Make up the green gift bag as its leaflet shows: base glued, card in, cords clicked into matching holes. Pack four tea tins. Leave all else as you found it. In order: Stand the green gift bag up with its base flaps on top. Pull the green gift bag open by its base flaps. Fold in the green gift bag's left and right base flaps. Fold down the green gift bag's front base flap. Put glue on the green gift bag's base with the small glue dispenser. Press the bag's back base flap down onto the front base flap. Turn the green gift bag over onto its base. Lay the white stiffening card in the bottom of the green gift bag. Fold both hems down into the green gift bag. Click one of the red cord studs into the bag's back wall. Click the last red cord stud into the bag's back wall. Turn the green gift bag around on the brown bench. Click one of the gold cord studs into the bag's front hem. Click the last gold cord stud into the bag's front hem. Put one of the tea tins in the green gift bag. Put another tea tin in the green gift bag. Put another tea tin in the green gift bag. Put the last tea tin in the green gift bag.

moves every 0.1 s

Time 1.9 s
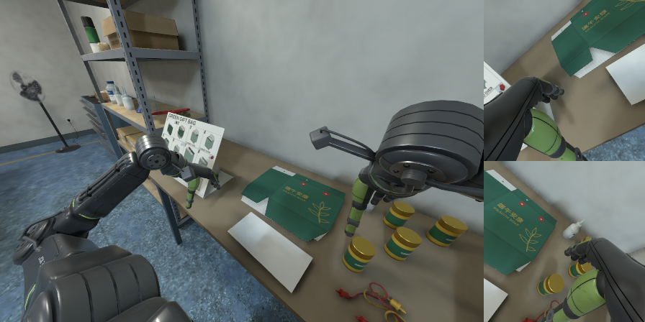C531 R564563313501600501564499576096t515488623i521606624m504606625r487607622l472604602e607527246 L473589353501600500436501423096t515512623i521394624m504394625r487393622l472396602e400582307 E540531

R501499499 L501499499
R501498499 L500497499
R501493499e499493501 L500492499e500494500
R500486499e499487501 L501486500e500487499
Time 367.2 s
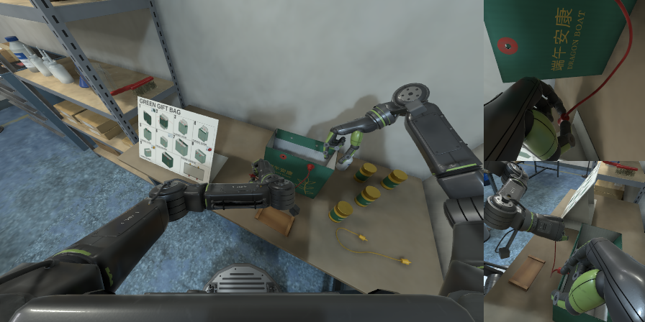C550 R575594338477586454410500544015t515526624i515568625m506544574r490540566l479540560e620576281 L513628343440571536451503413003t518466606i518441608m507455563r490458556l478458551e455598302 E500550

R481499511498501501500 L499481496499517494500
R482498512498500501500 L500481496499518494500
R483499512498500501500 L501483496500517493500
R483500511498500501500 L502484496500517493500
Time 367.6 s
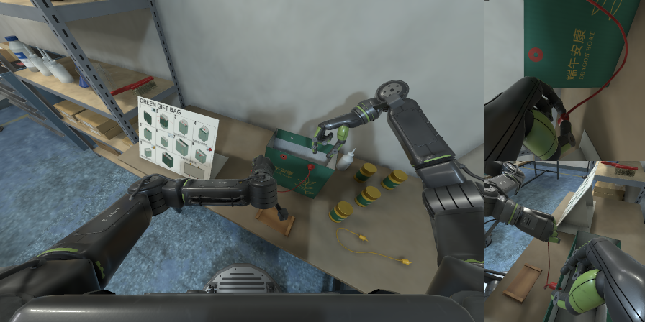C550 R568594344475584451411500545015t515526624i515568625m506544574r490540566l479540560e614577288 L515621342458576549430508429003t518466606i518441608m507455562r490457556l478458551e443595304 E500550

R483499511498500501500 L504485496500517493500
R483498511498500501500 L505486497500518493500
R482499511498501501500 L505489497500518493500
R482499511498501501500 L505492497500517493500e475492499
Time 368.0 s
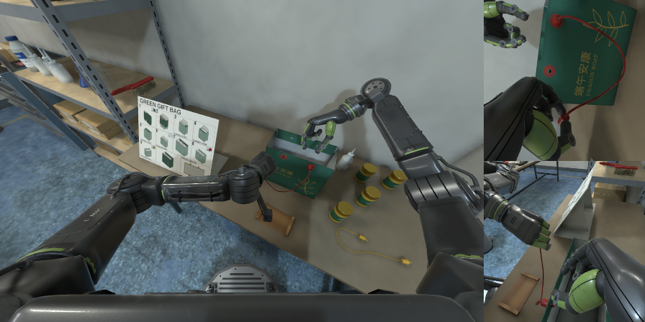C550 R560594349474581448411500545015t515526624i515568625m506544574r490540566l479540560e608577294 L518616341481580558415516450003t518466606i518441608m507455562r490457556l478458551e433593304 E500550

R483499512498500501500 L505494497500517493500
R483499512498500501500 L504495498500518493500
R483499511498500501500 L505495498500518493500
R483500511498500501500 L505496498500518493500
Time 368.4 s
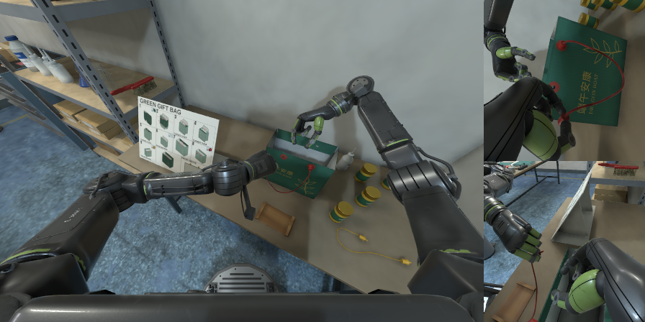C550 R553594355472579445411500545015t515526624i515568625m506544574r490540566l479540560e601576301 L522614341505580560407525475003t518466606i518441608m507455562r490457556l478458551e422589303 E500550

R483500511498500501500 L506497498499518493500
R484503509498501501500 L507497499499518493500
R486506507 L507497498500518493500i501508495
R490509504499500500500 L508498498500517493500
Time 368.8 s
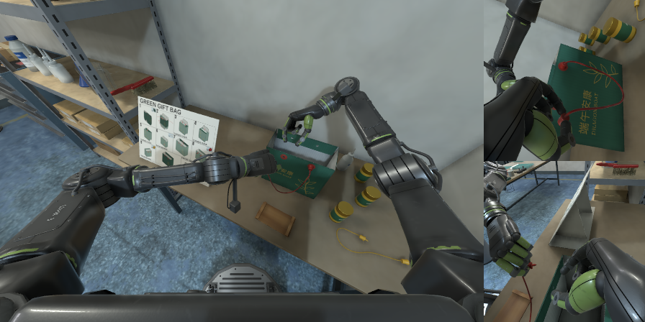C550 R547596359471577443411500546015t515526624i515568625m506544574r490540566l479540560e595575305 L526613340529578555406535500003t518466606i518441608m507455562r490457556l478458551e415584303 E500550

R493509501 L508499498500517493500
R496509499 L509498498500518493500e499458516
R497509498 L509498499499518493500
R498509498 L508498500499518493500
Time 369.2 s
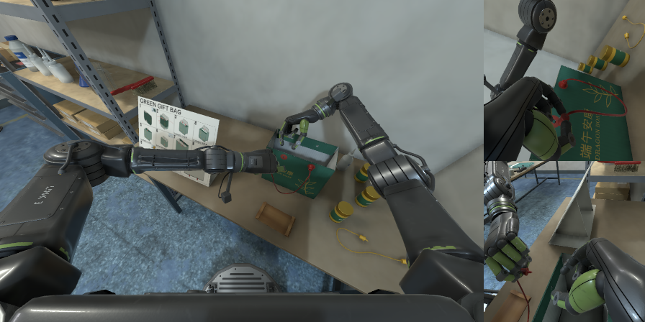C550 R545601359471576442411501545015t515526624i515568625m506544574r490540566l479540560e593577305 L532612340551574544414545524003t518466606i518442608m507455562r490457556l478458551e415568309 E500550

R499509497 L507497501500517493500
R499510497 L507497502500516494500
R499509497 L508498502500516495500
R499509497 L509498506500512496500
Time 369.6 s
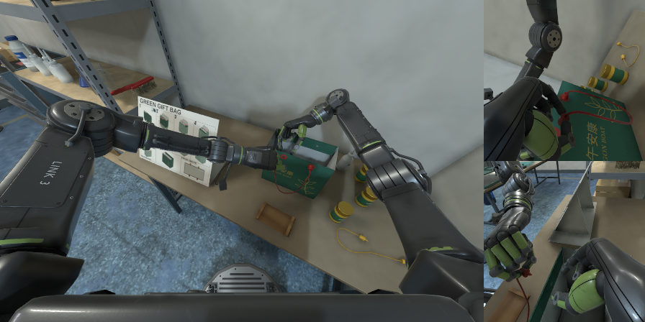C550 R545605359471576442411501545015t515526624i515568625m506544574r490540566l479540560e592579304 L535611341566569530426552543003t518466606i518442608m507455562r490457556l478458551e427549315 E500550

R499509497 L510498511
R498507497 L509498511
L504499505
hold
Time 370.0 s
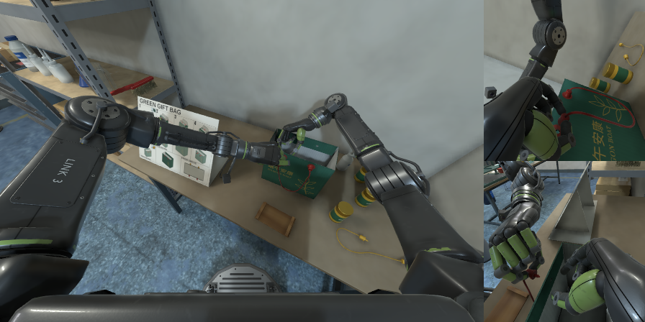C550 R545608358471576442411501545015t515526624i515568625m506544574r490540566l479540560e592581303 L539611345567568528428553545003t518466606i518442608m507455562r490457556l478458551e434548316 E500550

hold
hold
hold
hold
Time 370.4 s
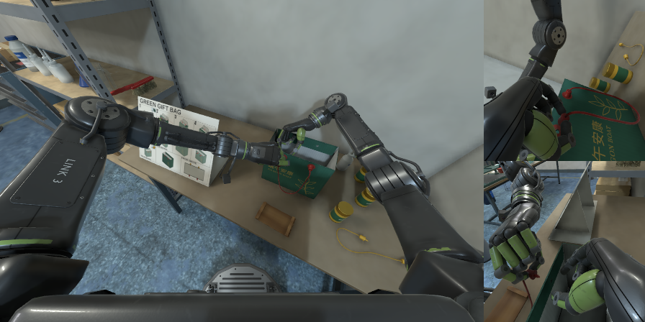C550 R545608358471577442411501545015t515526624i515568625m506544574r490540566l479540560e593581304 L539611345567568529428552545003t518466606i518442608m507455562r490457556l478458551e434548316 E500550

hold
R500499499
hold
R499499499
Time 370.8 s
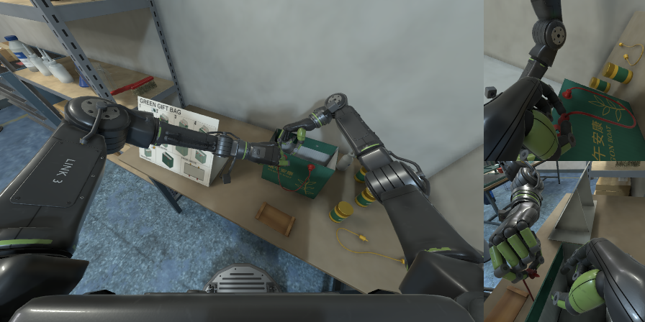C550 R545608358471577442411501545015t515526624i515568625m506544574r490540566l479540560e593581304 L539611345567568529428552545003t518466606i518442608m507455562r490457556l478458551e434548316 E500550

hold
hold
hold
Lt500494498i502508496
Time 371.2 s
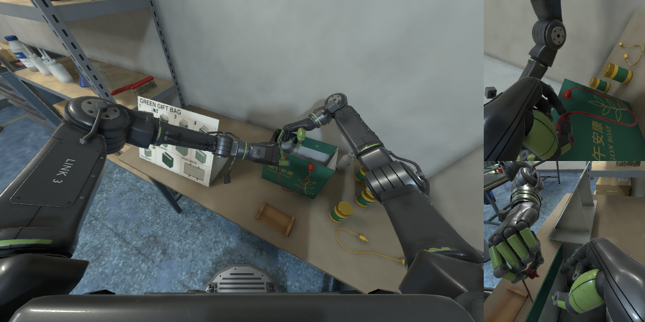C550 R545608358471577442411501545015t515526624i515568625m506544574r490540566l479540560e592581304 L539611345567568529428552545003t518466606i518442608m507455562r490457556l478458551e434548316 E500550

hold
hold
hold
hold
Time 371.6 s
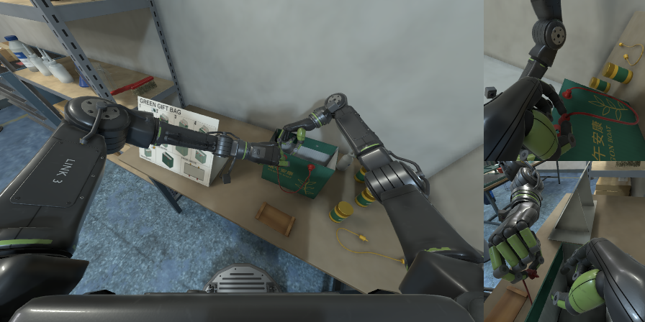C550 R545608358471577442411501545015t515526624i515568625m506544574r490540566l479540560e592581304 L539611345567568529428552545003t518466607i519442608m507455562r490457556l478458551e434548316 E500550

hold
hold
hold
hold
R498499497 L501499502501500499500
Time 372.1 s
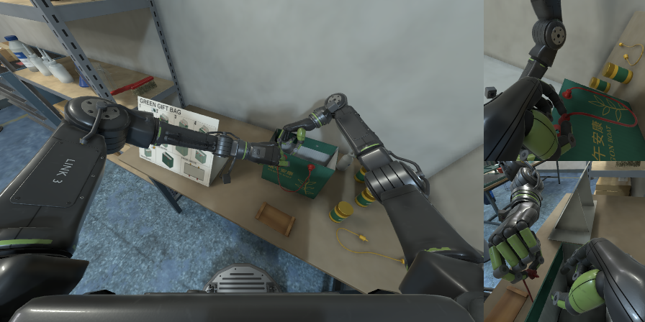C550 R545608358471577442411501545015t515526624i515568625m506544574r490540566l479540560e592581304 L539611345567568529428552545003t518466607i519442608m507455562r490457556l478458551e434548316 E500550

R498499496 L502498504503500498500
R498500495 L503498505504500498500
R497500495 L503498505503499498500
R497500495 L502498504502499499500
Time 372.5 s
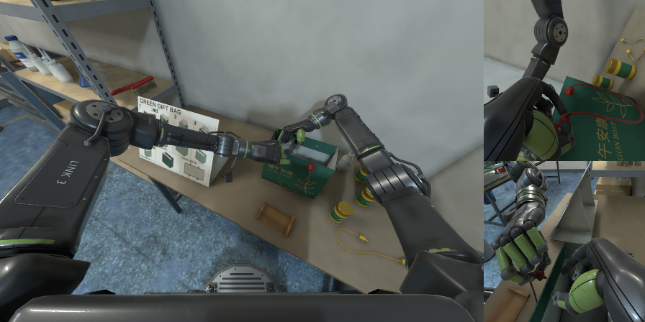C550 R544609357471577442411501545015t515526624i515568625m506544574r490540566l479540560e593582303 L540611347569565532429552547003t518466607i519442608m507455562r490457556l478458551e435551317 E500550

R497499495 L501499502
R498499497e499501500 L501499502e502505500
Re501496501 L501499502e502507500
L501499503e502505500
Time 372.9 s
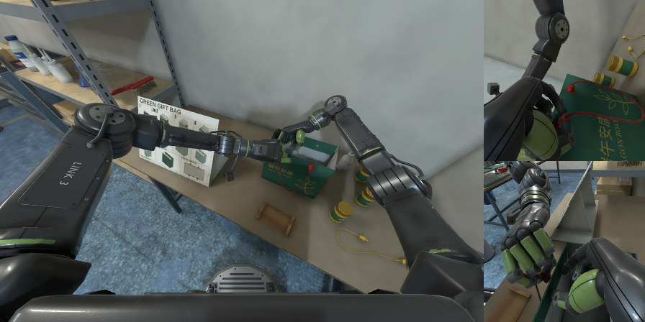C550 R544609356471577442411501545015t515526624i515568625m506544574r490540566l479540560e594582302 L541611349569565533429552547003t518466607i519442608m507455562r490457556l478458551e435552317 E500550

L501498503e504505501
L501499503e502506500
L501499503
L501498503
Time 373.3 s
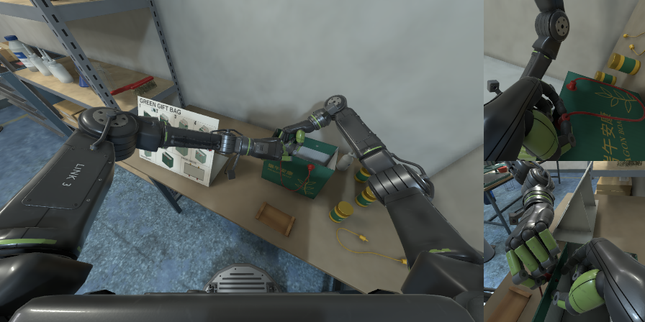C550 R544609356471577442411501545015t515526624i515568625m506544574r490540566l479540560e595581302 L542611351569565533429552547003t518466607i519442608m507455562r490457556l478458551e436554317 E500550

L500499502
R499499498 L500499502
hold
Ri500501501
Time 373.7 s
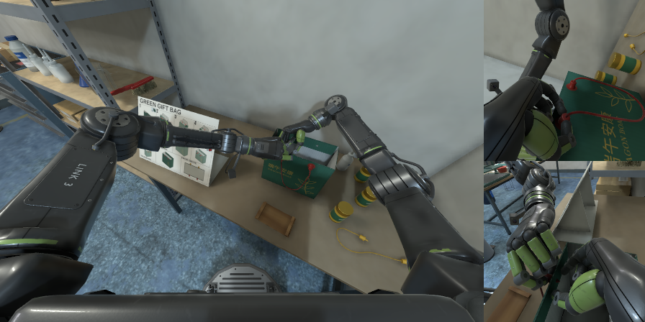C550 R544609357471577443411500546015t515526624i515567625m506544574r490540566l479540560e595581302 L542610352569565532429552547003t519466607i519442608m507455562r490457556l478458551e437554317 E500550

hold
hold
hold
Rt501500500
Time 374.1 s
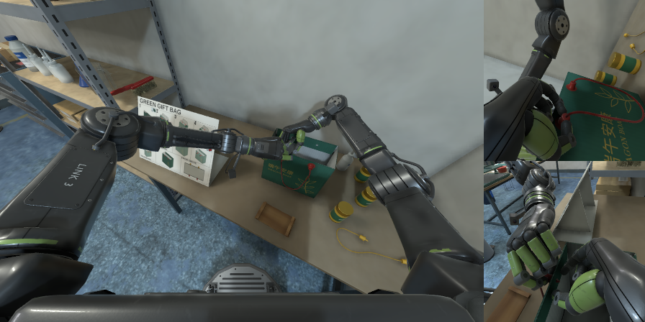C550 R544609357471577443411500546015t514526624i515567626m506544574r490540566l479540560e595581302 L542611352569565532429552547003t519466607i519442608m507455562r490457556l478458551e437554317 E500550

hold
Rt502500500 Lt500492496i501508495
L499499501t500491496i501509494
R497500496 L500499502
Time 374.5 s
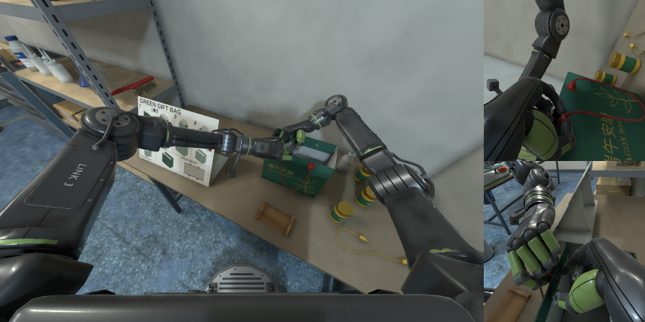C550 R544609357471577443411500546014t514526624i515568626m506544574r490540566l479540560e595581302 L542611352569565532429552547003t519466606i519442608m507455562r490457556l478458551e437554317 E500550

R497500495t502499500 L500499503
L500498503t499491496
R497500495 L500498503
Rt503499500
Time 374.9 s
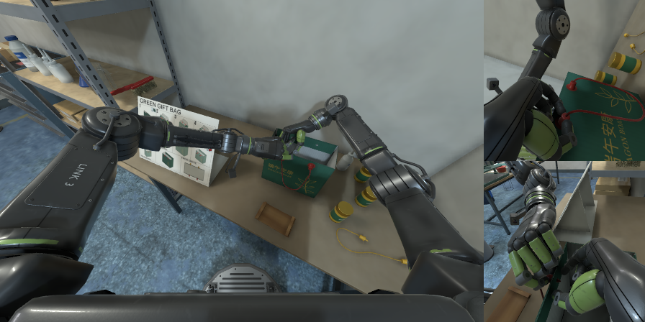C550 R544609356471577443411500546014t514526624i515568626m506544574r490540566l479540560e595582302 L543611352569565532429552547003t520466606i519442607m507455562r490457556l478458551e437554317 E500550

Ri501501500
Rt504499501
hold
R496500495 L500499504
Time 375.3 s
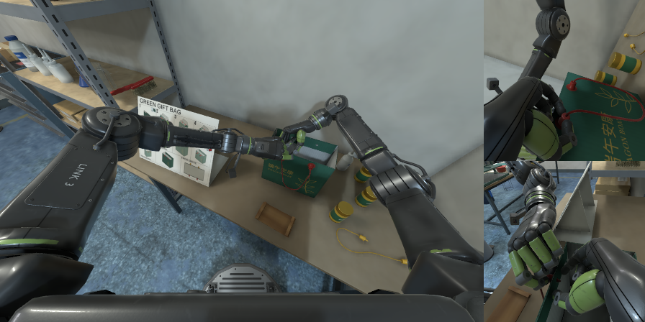C550 R544609356471577443411501546014t514527624i515568625m506544574r490540566l479540560e595582302 L543611352569565532429552547003t520466606i519442607m507455562r490457556l478458551e437554317 E500550

R495500494500499501500t505498501 L501499505
Ri501500500 L501498506
R495500494
hold
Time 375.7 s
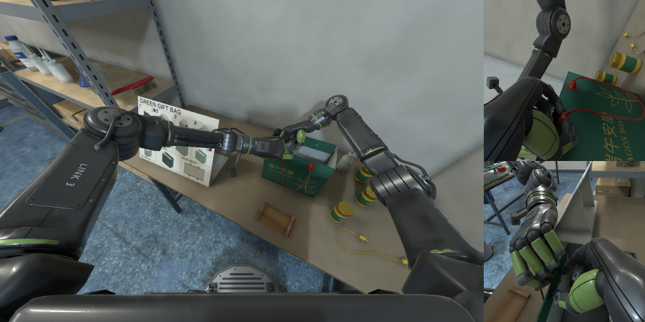C550 R544609356471577444411500546015t513526624i515568625m506544574r490540566l479540560e595582301 L543611352569565532429552547003t521466606i519442607m507455562r490457556l478458551e438554317 E500550

Rt506498500 Lt496491497
Rt507498500
hold
Lt497493498i501507497
R496500495t508499501 L500499504t499498499i500503499
R497500497 L499499502t500501500i500499500
R498500498 L498499500t500504500i500497500
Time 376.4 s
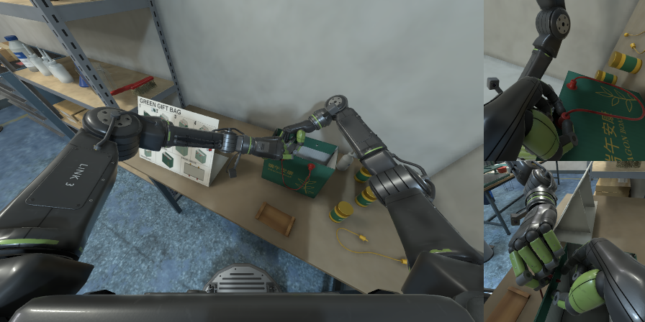C550 R544609356471577443411500546015t516525625i515568625m506544574r490540566l479540560e595582302 L543611352569565533429552547004t521467606i519441606m507455562r490457556l478458551e437554317 E500550

R499500499t507499501 L497499499t500506501i500494501
L498499498t498509501i499489501m500501505r500500503l500502504
R499499499t498501500 Lt497506502i499492501m500502507r500501503l500501503
Rt496501499i499500500 Lt497503500m500501508r500502507l501502506
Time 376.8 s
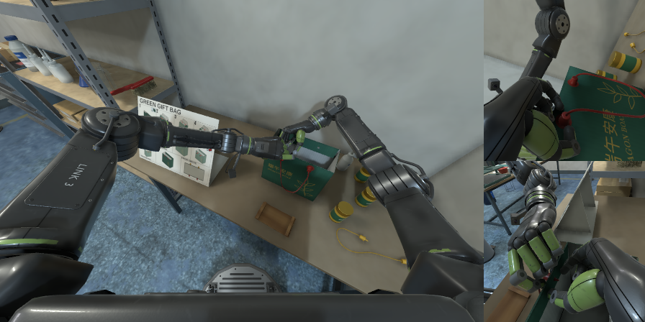C550 R544609357471577443411500545016t520525625i516568625m506544574r490540566l479540560e594582302 L543611352569565533429552547017t519475607i518431608m507456568r490458559l478460554e437554317 E500550

Rt495501499 Li499499500m499500507r500501504l501500503
Lt498500499r500500504l500500503
Rt498500500 Lm500500503r500500502l500500502
Lr500500502
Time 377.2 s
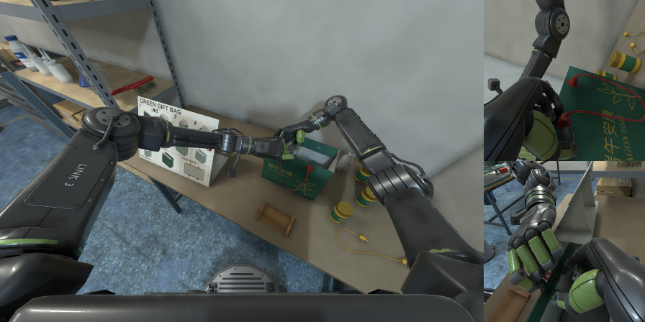C550 R544609357471577443411500545015t516526624i515568625m506544574r490540566l479540560e594582302 L543611352569565533429552547017t517475606i517431608m506456573r490459563l478460558e437554317 E500550

Lm500500501r500500502
Lr500500502l501500501
hold
L498498498r500501501
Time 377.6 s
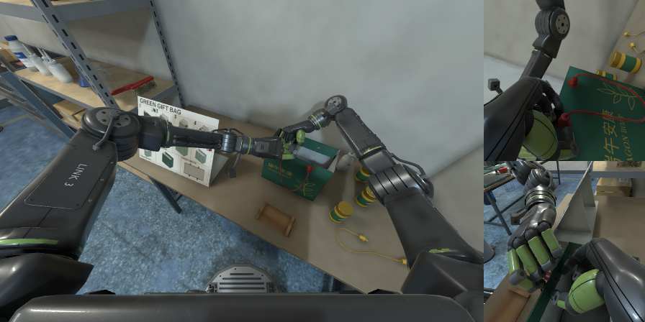C550 R544609357471577443411500545015t515526624i515568625m506544574r490540566l479540560e594582302 L542611352569565533429552547017t517475606i517431607m506456574r490459565l479460559e437554317 E500550

hold
Ll500501501
hold
hold
hold
